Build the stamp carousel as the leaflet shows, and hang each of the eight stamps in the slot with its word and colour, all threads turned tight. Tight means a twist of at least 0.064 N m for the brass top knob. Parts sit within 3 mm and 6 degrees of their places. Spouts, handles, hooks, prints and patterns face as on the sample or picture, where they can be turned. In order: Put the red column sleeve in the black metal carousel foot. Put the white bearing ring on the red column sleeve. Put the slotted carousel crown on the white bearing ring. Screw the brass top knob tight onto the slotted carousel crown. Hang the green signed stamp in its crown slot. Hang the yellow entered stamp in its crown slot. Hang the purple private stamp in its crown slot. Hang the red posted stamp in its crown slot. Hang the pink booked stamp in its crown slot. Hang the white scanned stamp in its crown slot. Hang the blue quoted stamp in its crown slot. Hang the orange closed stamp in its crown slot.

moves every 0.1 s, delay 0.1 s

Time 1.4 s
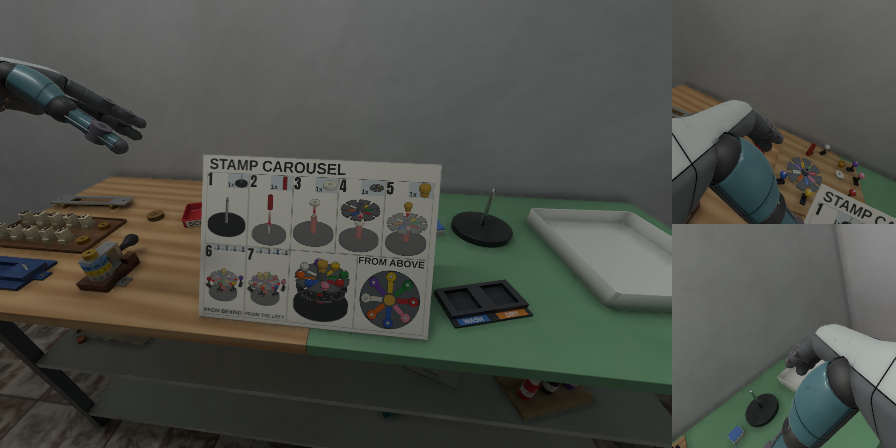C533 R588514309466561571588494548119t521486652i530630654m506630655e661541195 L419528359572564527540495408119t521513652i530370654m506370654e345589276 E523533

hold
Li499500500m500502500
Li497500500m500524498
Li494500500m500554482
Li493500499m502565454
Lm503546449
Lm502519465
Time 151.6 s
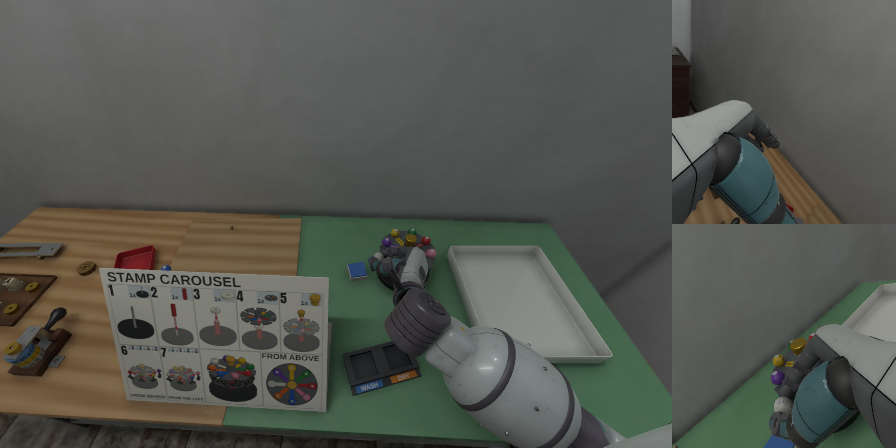C545 R529637358452557567582504556009t521536653i524576655m509555579e624637243 L354529309542564564585495448083t521514652i522374654m508446593e343590198 E487545

R501501501500501500500
R504501503499503500500
R508501505499505500500
R513501507500505500500
R515502506e508494499
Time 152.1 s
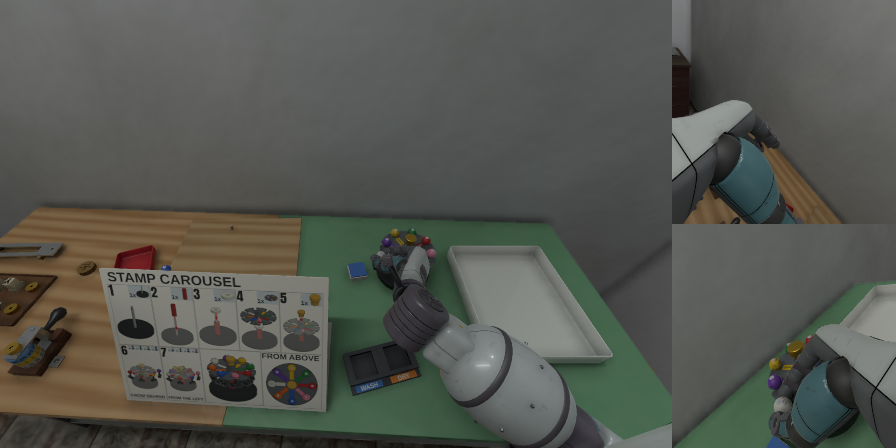C545 R532637360455557568585504552010t522535653i524576655m509556578e622638243 L354529309542564564585495448083t521514652i522374654m508446593e343590198 E487545

R515501502
R514500498
R512501493
R510500489
R510499489
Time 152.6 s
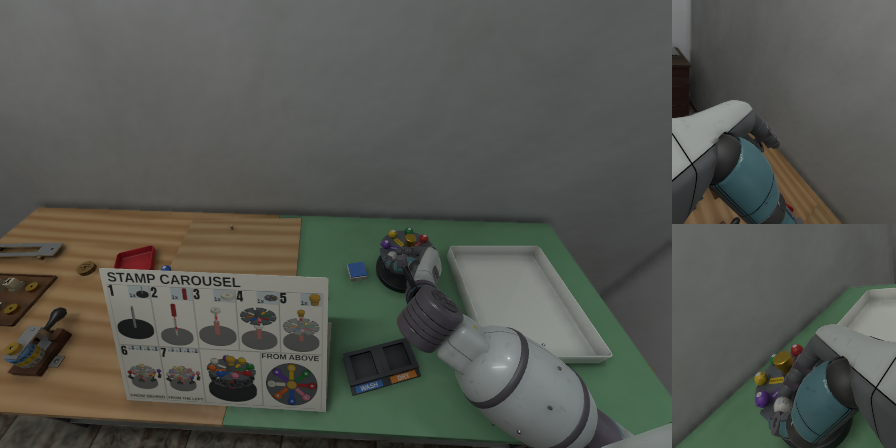C545 R538638360456557569586504551010t522535653i524576655m509556578e627635240 L353529309542564564585495448083t521514652i522374654m508446593e343590198 E487545

R512500490e514489490
R514500491e516487492
R515500492e516487491
R515500494e515487491
R514499496e514486493
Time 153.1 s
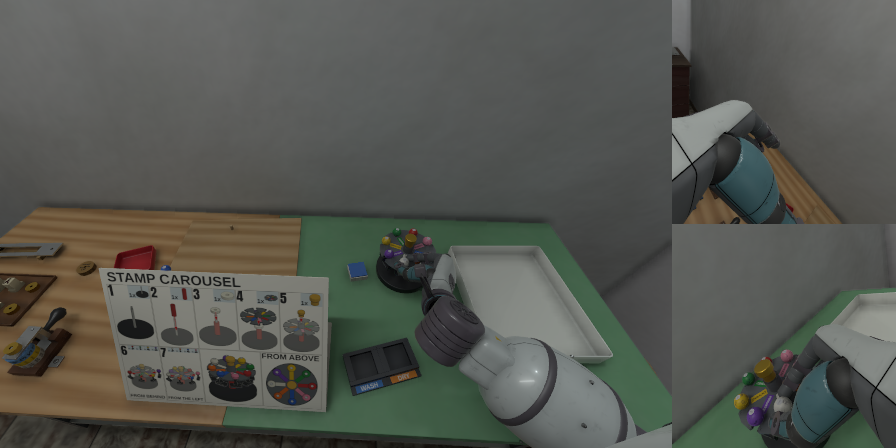C545 R546638354456557569586504551010t522535653i524576655m509556578e635629234 L354529309543564564585495448083t521514652i522374654m508446593e343590198 E487545

R515500498
R515500500
R512502500
R507502500
R504502500
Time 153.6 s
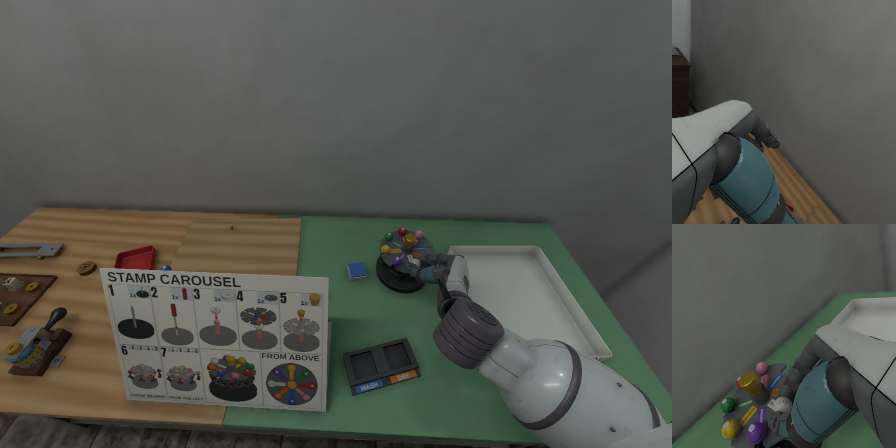C545 R553638354456557569586504551010t522535653i524576655m509556578e642622231 L353529309543564564585495448083t521514652i522374654m508446593e343590198 E487545

hold
hold
hold
Rt501505499i501495499
Rt500501500i500499500
Rt500499500i500501500
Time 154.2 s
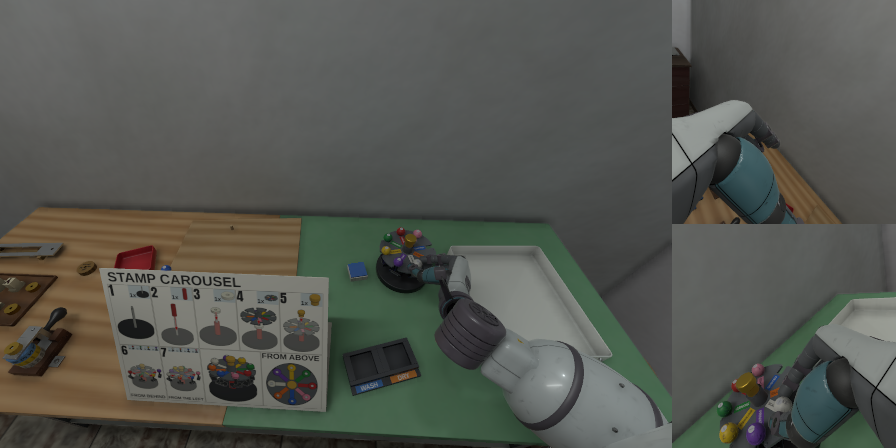C545 R554639354456557569586504551011t522535653i524576655m509556578e642622230 L353529309542564564585495448083t521514652i522374654m508446593e343590198 E487545

Rt500499500
Rt500499500i500501500
Rt500499500
Rt500495500i499505500m500500501
Rt500492500i499511499m500500502
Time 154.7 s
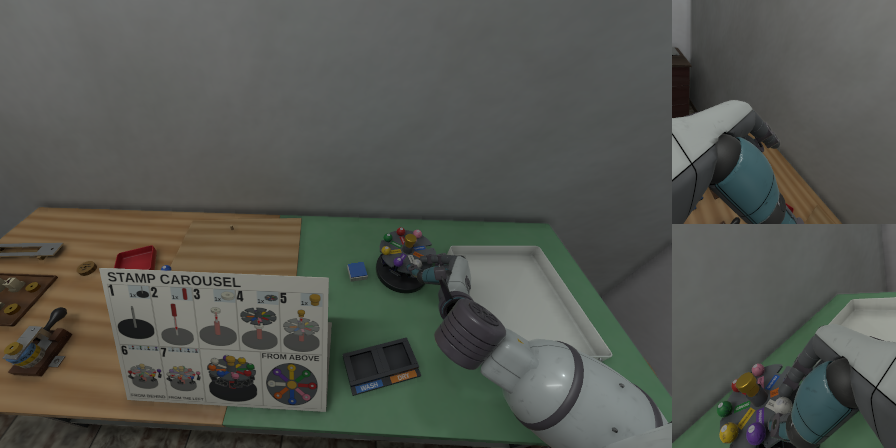C545 R554639354456557569586504551014t522533653i524578655m509556578e642622230 L353529309542564564585495448083t521514652i522374654m508446593e343590198 E487545

Rm500498509
Rt500497500m500500507
Rt500501500m500500508
Rm500500507
hold
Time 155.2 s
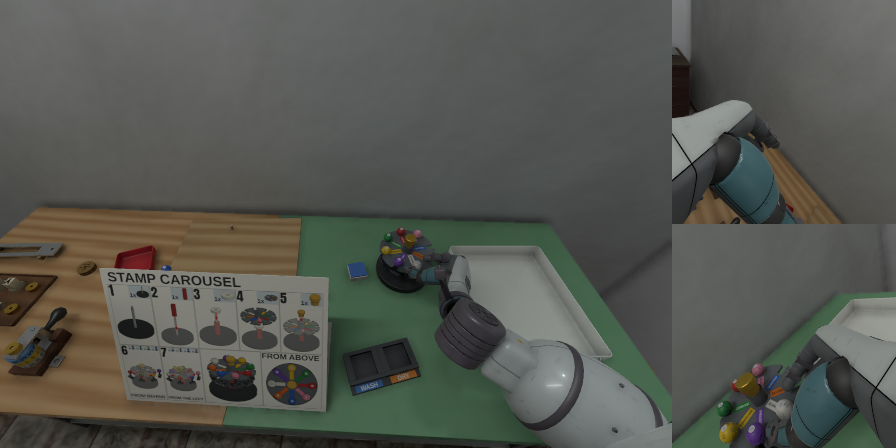C545 R554639354456557569586504551025t522527653i523589654m509555589e642622230 L353529309542564564585495448083t521514652i522374654m508446593e343590198 E487545

hold
R500497500
R500491500
R499482501500499500500e505495510
R497473502500497499500e508490516
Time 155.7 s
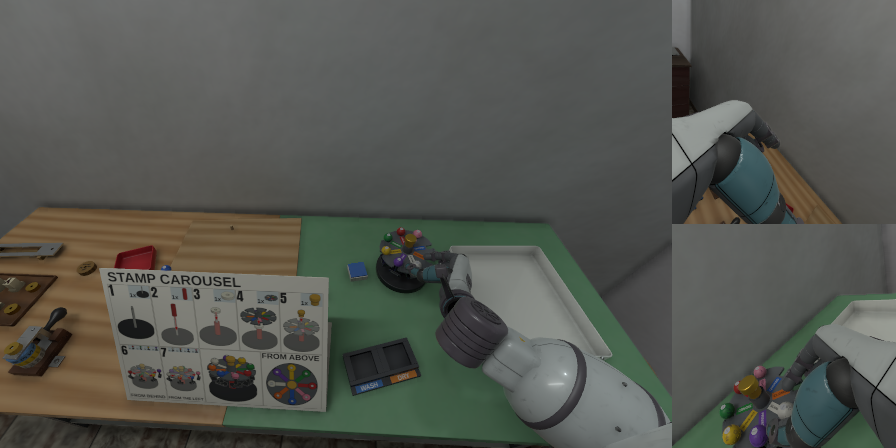C545 R554636354456557569586504551024t522527653i523589654m509554592e642622231 L353529309542564564585495448083t521514652i522374654m508446593e343590198 E487545

R492473507499491498500e514482521
R485481514499483498500e522470526
R479491519500477497500e527461530
R476495522500473496500
R475496523500472496500
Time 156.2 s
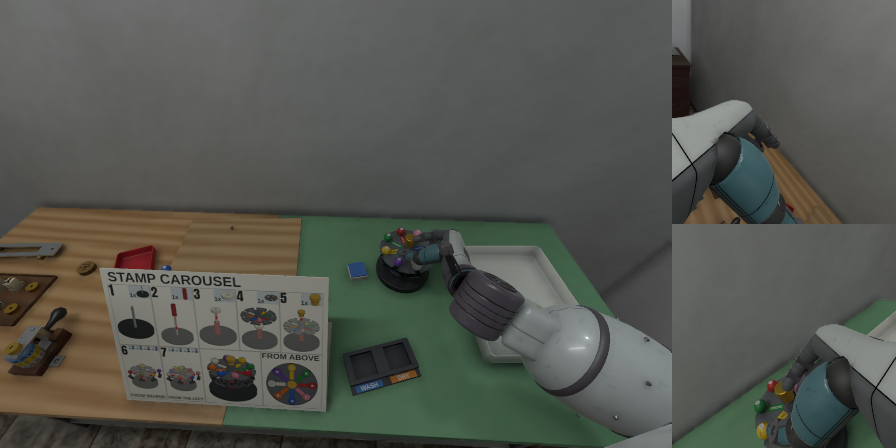C545 R546626360442560556570501571024t522527653i523589654m509554592e651611243 L354529309542564564585495448083t521514652i522374654m508446593e343590198 E487545

R474497523499471497500
R474497522499471497500
R475497523499471496500e506467539
R476497523500472496500e498480536
R476496522500473497500e492489536
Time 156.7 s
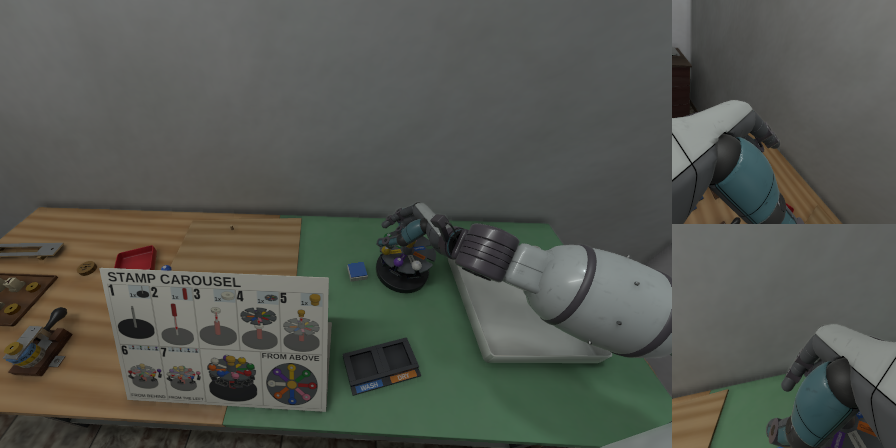C545 R531625370427565521526498597024t522527653i523589654m509554592e657592262 L353529309542564564586495448083t521514652i522374654m508446593e343590198 E487545

R476496522500474497500e488494537
R476496522500475497500e483500538
R475496522500476497500e476507538
R473498522499475497500e470511541
R471496523499473497500e462513546
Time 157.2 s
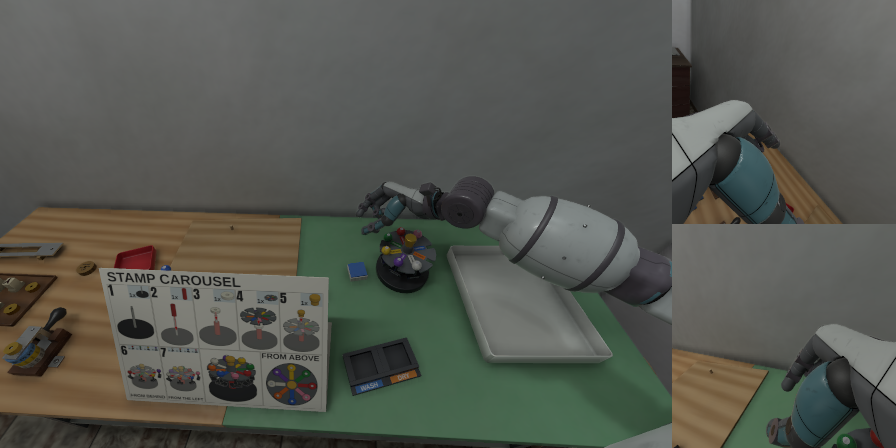C545 R518623380430570487481499598024t522527653i523589654m509554592e650591281 L354529309542564564586495448083t521514652i522374654m508446593e342590198 E487545

R466497522500472497500
R460497520500473497500
R453498513500477497500
R447499506500482497500
R444502498501489498500
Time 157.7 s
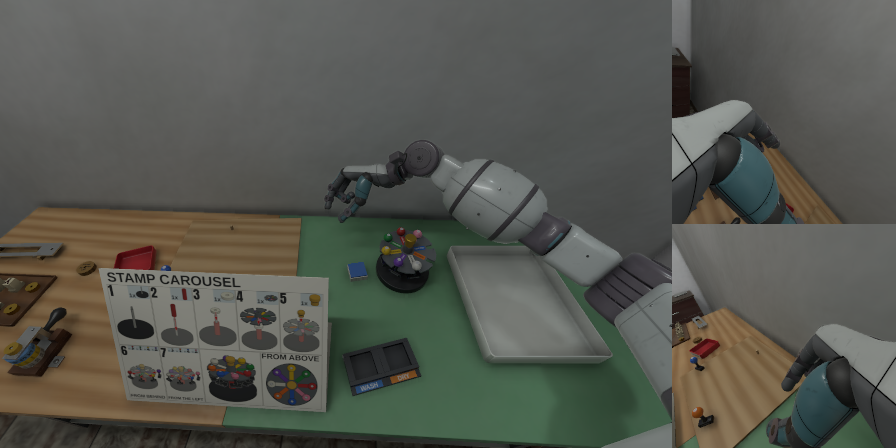C545 R498622387446573457439502579024t522527653i523589654m509554592e625599306 L354529309542564564586495448083t521514652i522374654m508446593e343590198 E487545

R444503492501495499500e463507522
R446504489500498499500e467506517
R447503489500499500500e466506515
R446504489500499500500
R446504490501499500500
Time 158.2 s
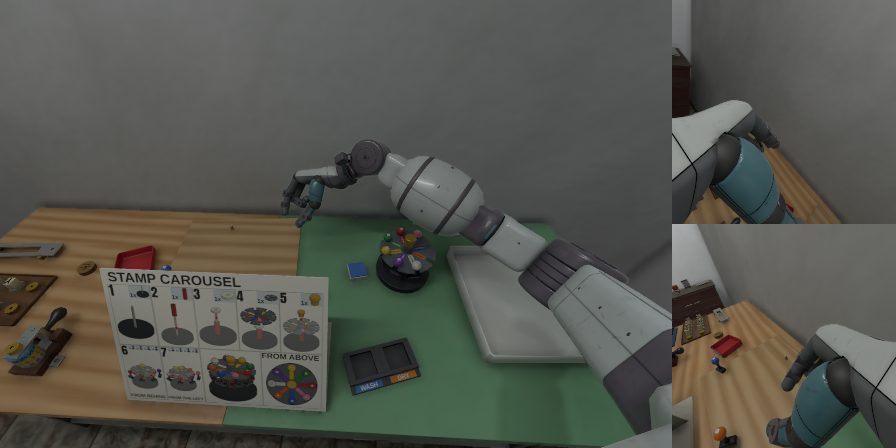C545 R470623383452574453432503573024t522527653i523589654m509554592e604603318 L353529309542564564586495448083t521514652i522374654m508446593e342590198 E487545

R445505489501498500500
R445503489
R446504489500499500500
R446504489500498500500e459501511
R446504489
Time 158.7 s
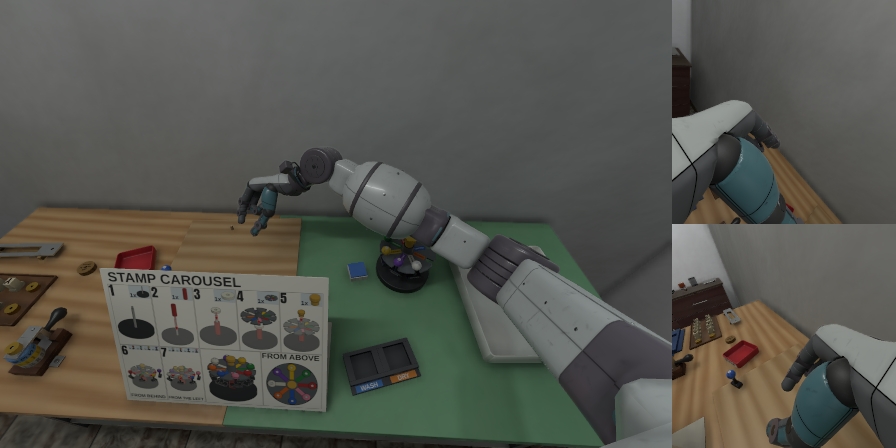C545 R441626378454574451429503571024t522527653i523589654m509554592e583607325 L353529309542564564586495448083t521514652i522374654m508446593e343590198 E487545

R446502490501499500500
R446504489501499500500
R445504489501498499500
R445504489500498499500e453494506
R446504489500499500500e456489506
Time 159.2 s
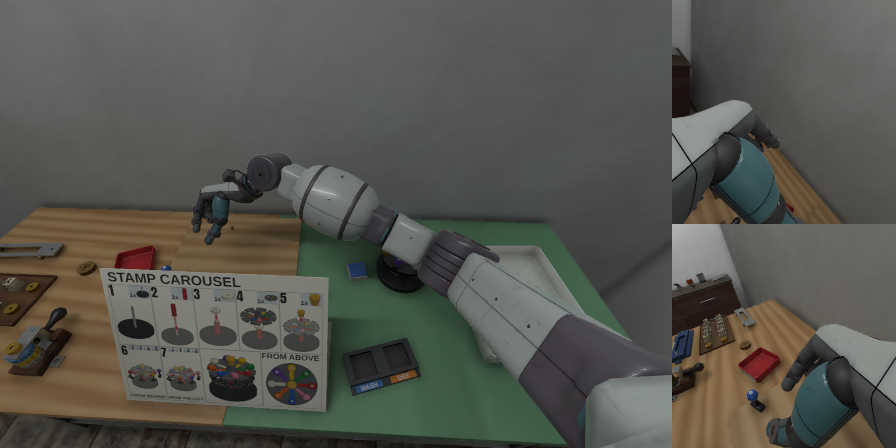C545 R412628372457575449427504568024t522527653i523589654m509554592e559607329 L353529309542564564586495448083t521514652i522374654m508446593e343590198 E487545

R450510490501499500500e458492502
R455517491501499500500e460498496
R468529493e469507492
R482534497e481511490
R494531500e492511491
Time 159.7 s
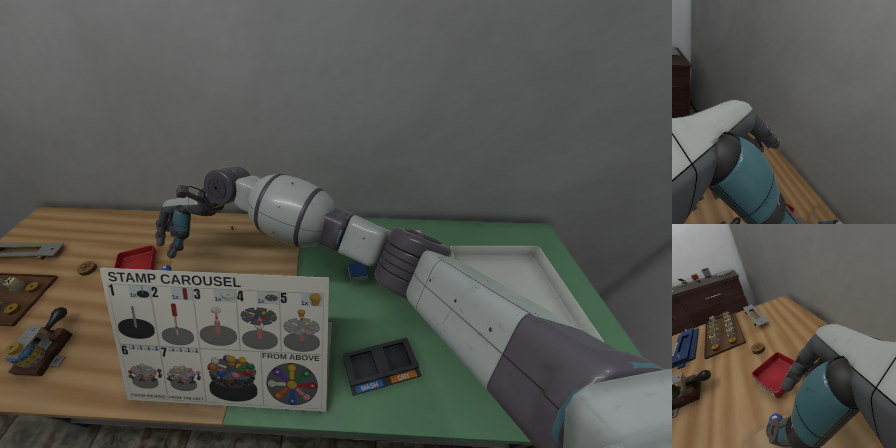C545 R390637367459575448425504566024t522527653i523589654m509554592e537604329 L354529309542564564586495448083t521514652i522374654m508446593e343590198 E487545

R499520500500500501500
R501511500
hold
hold
hold
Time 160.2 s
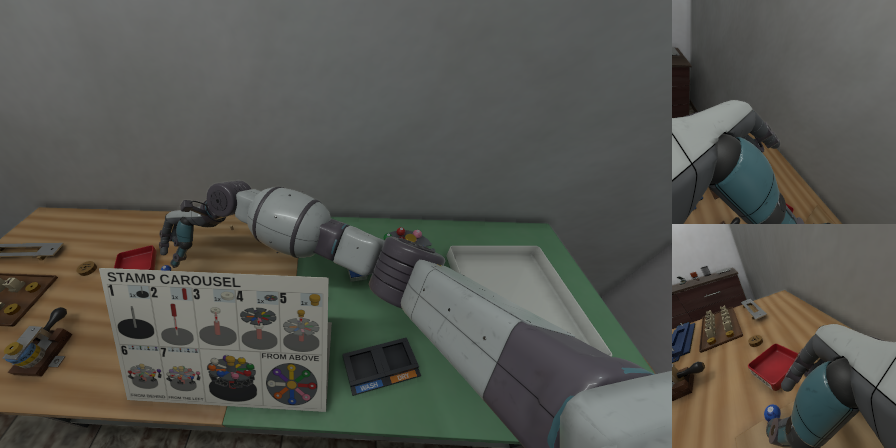C545 R389644367458574448425504566024t522527653i523589654m509554592e534608326 L353529309542564564585495448083t521514652i522374654m508446593e343590198 E487545

R497507496501500500500t500501500
R494514491t500504500i500497500
R491518488
R492516490t500504500i500497500
R494511493t499503500i500497500
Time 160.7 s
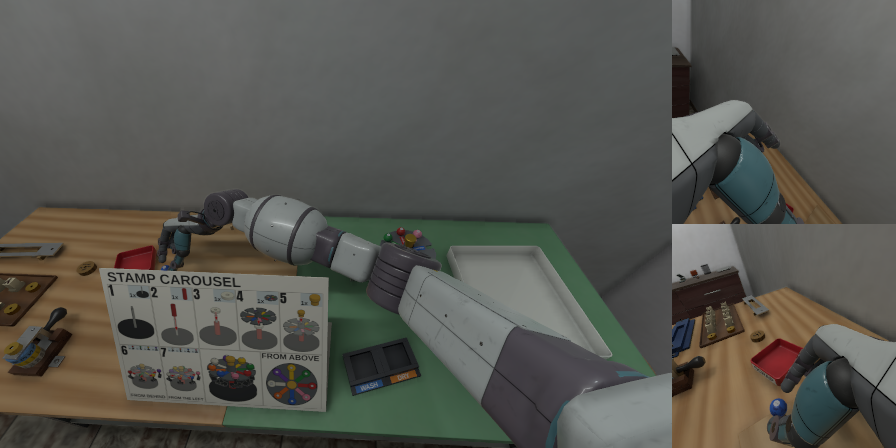C545 R386650364458575449425503566019t522531653i523586654m509554592e533610324 L353529309542564564585495448083t521514652i522374654m508446593e343590198 E487545

Rt499503500
Rt500503500i500497500
Rt500503500i500497500
Rt500503500i500497500
R500499500t500503500i500497500
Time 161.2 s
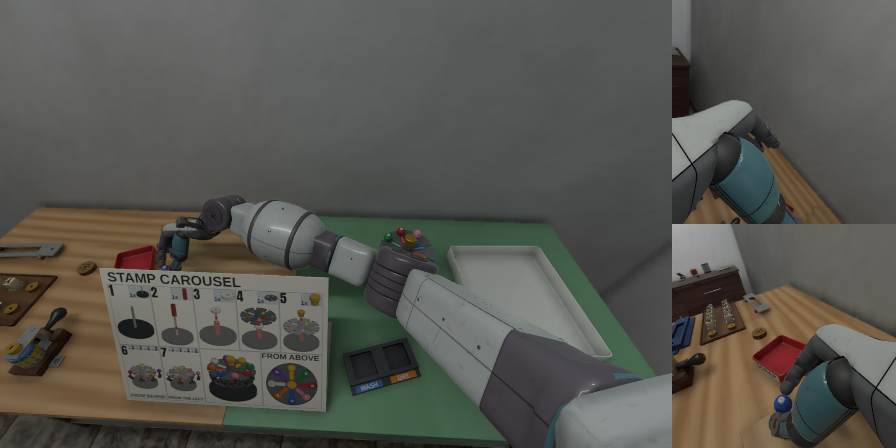C545 R385651363458575449425503566012t521536653i523582654m509554592e531611323 L353529309542564564585495448083t521514652i522374654m508446593e343590198 E487545

R500494500t500503500i500497500
R501487501500501500500t500504500i500497500
R506478502501502500500t500501500i500499500
R513474503501504500500t501504499i501495499m500500498
R527480505500507500500t501508498i501491498m500499496e534499507
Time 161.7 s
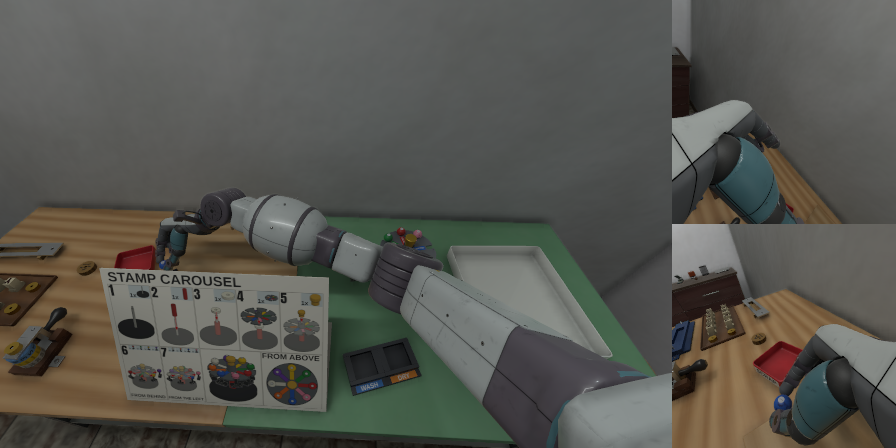C545 R387645363457575450426502568009t521538653i523581655m509554592e534610324 L353529309543564564585495448083t521514652i522374654m508446593e343590198 E487545

R541491508499510500500t501509497e547505503
R550498511499512500500t500511497i501490497m500500496e554510498
R553498512500513501500m500500496e555511494
R554498512500514500500t501510498m500500496e554510491
R555498511499514500500m500500496e552509488
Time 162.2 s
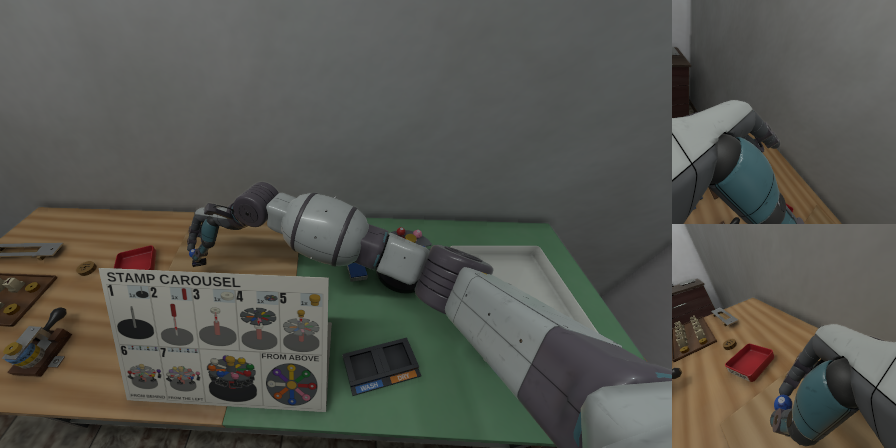C545 R409641369447575461442502581007t521539653i523579654m509554586e557612324 L353529309543564564585495448083t521514652i522374654m508446593e343590198 E487545

R554498511499513500500e549508486
R554499512500513500500i501491498m500500496e547507484
R554499512500514500500e545506482
R554499512500514500500e543505481
R554499511500513500500m500501498e541504481
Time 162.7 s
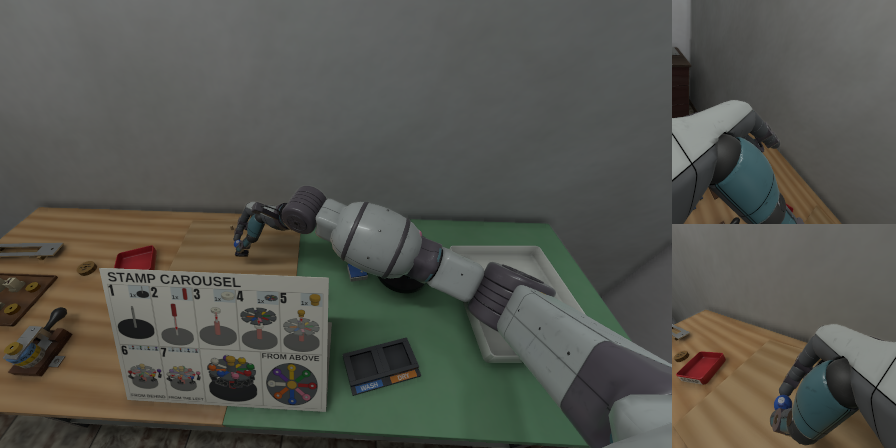C545 R438640376438575475465502594007t521539653i523579655m509554580e583617316 L353529309543564564585495448083t521514652i522374654m508446593e343590198 E487545

R554499511500513500500e539503480
R554499512499514500500e538502479
R553499512499514500500e536500479
R553500511500514500500e534499479
R553499511500514499500
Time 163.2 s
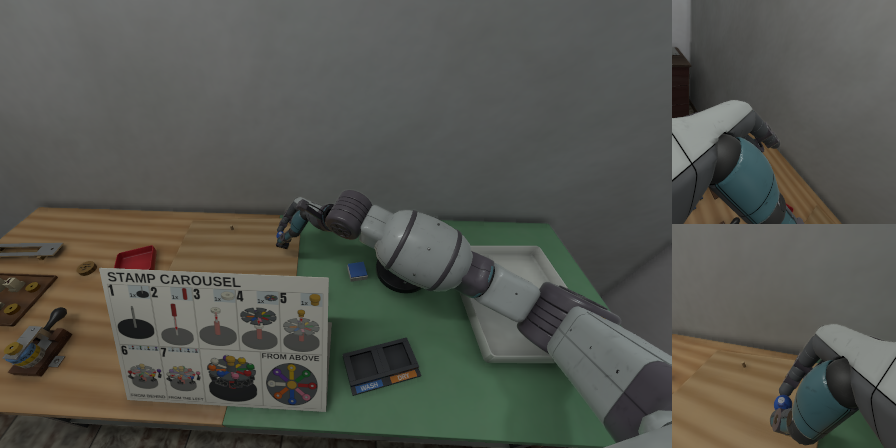C545 R466639382434574491489503599008t521539653i523579655m509555579e604618305 L353529309543564564585495448083t521514652i522374654m508446593e343590198 E487545

R553499511500514499500
R553498512500514500500
R553499512500514500500e530493480
R553499512500514500500
R553499512500514500500
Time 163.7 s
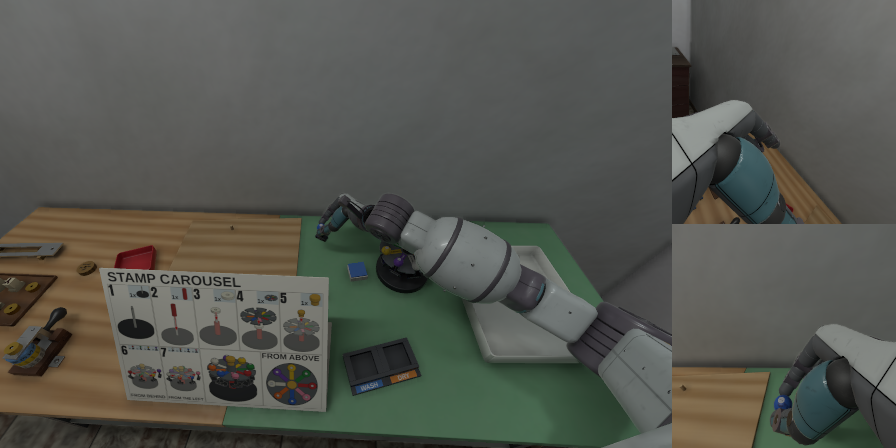C545 R494638389433574508515502599008t521539653i523579655m509555579e621616294 L353529309543564564585495448083t521514652i522374654m508446593e343590198 E487545

R553499511500513500500
R553499512500514499500e524490482
R553499512500514499500e522489484
R552499511500514500500e521490484
R552499511500514500500e519490484
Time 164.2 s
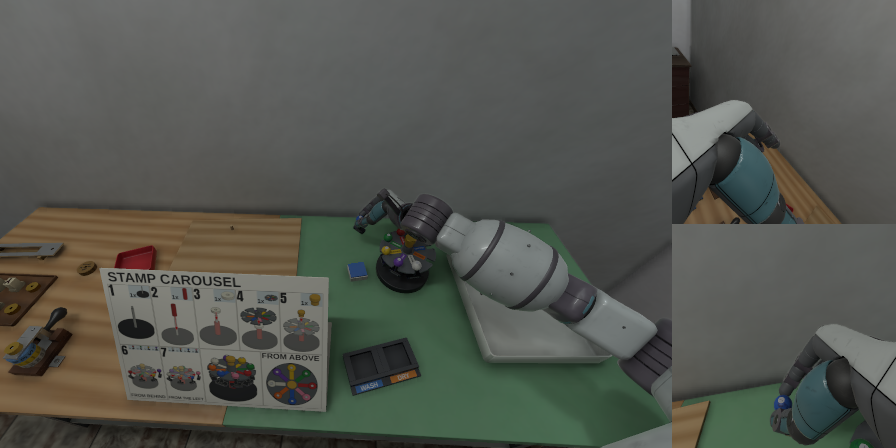C545 R523637396437574524539503592008t521539653i523579655m509555579e634612284 L353529309543564564585495448083t521514652i522374654m508446593e343590198 E487545

R553498509500514500500e519489484
R553498507500514500500e519488483
R553501501500515499500e520488481
R553499496500515499500
R551501487500515500500
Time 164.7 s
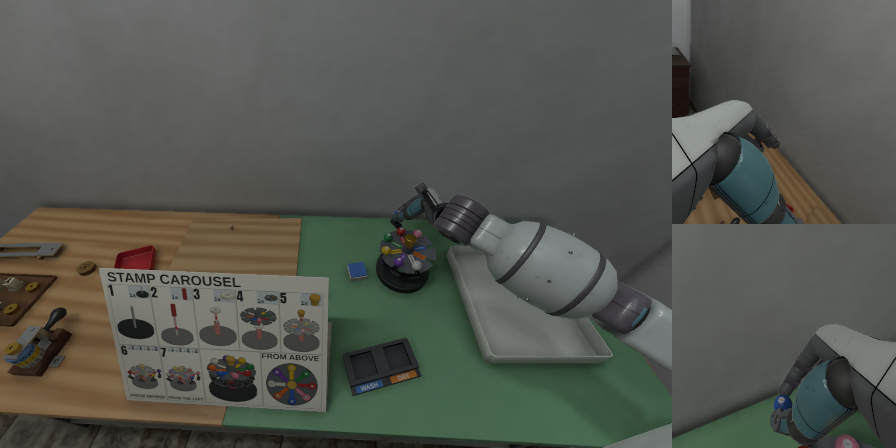C545 R551637399445574540561503579008t521539653i523579655m509555579e645605274 L353529309543564564585495448083t521514652i522374654m508446593e343590198 E487545

R548500479500515500500
R543501469500515499500e523480471
R535500461500514499500e522478471
R520500457500513500500e515487474
R506501457499511500500t502510497m500501500e506499480
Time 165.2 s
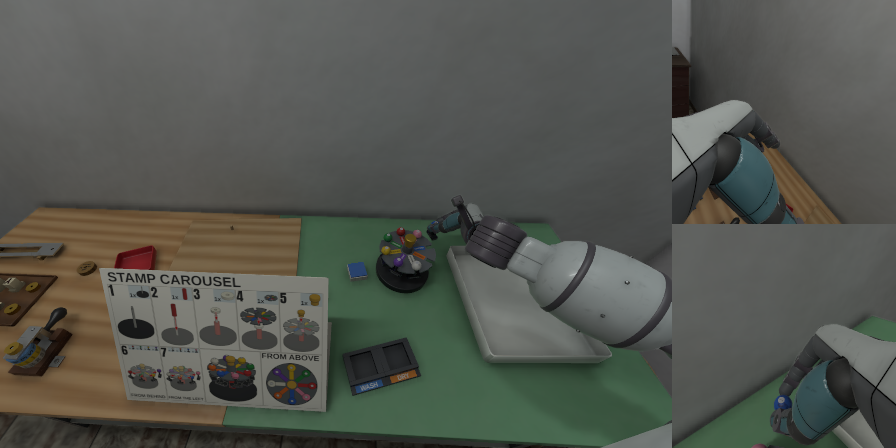C545 R575637385457573553580503560008t521539653i523579655m509555579e656596259 L353529309543564564585495448083t521514652i522374654m508446593e343590198 E487545

R497502467499508499500e500506488
R494501480499505499500e497508494
R495501491e497506499
hold
hold
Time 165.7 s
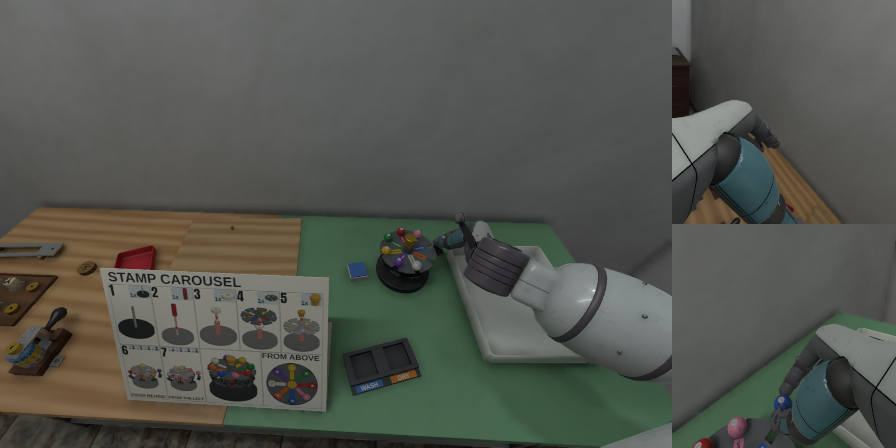C545 R574637373464574556586503552008t522539653i523579655m509556579e658596253 L354529309542564564585495448083t521514652i522374654m508446593e343590198 E487545

hold
hold
hold
R499500500
hold
hold
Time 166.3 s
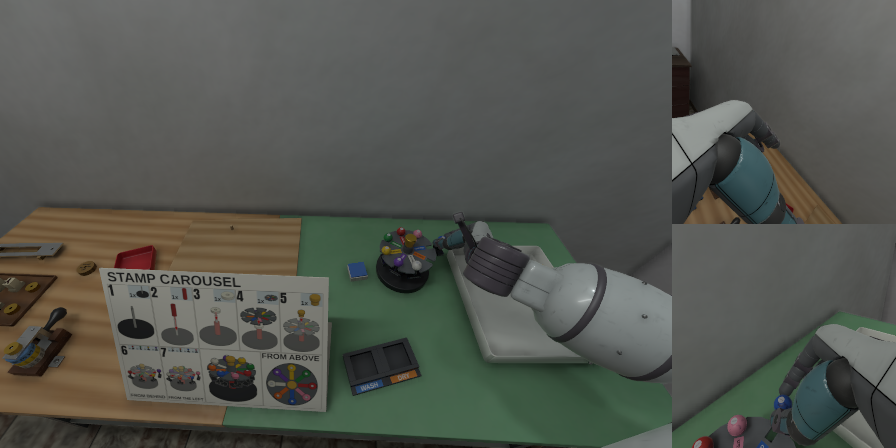C545 R574637373463574556586503552008t522539653i523579655m509556579e658597253 L354529309542564564585495448083t521514652i522374654m508446593e343590198 E487545

hold
R494501498
R488501496500499501500
R484501496
R484500497500499500500
R486503497e492511505
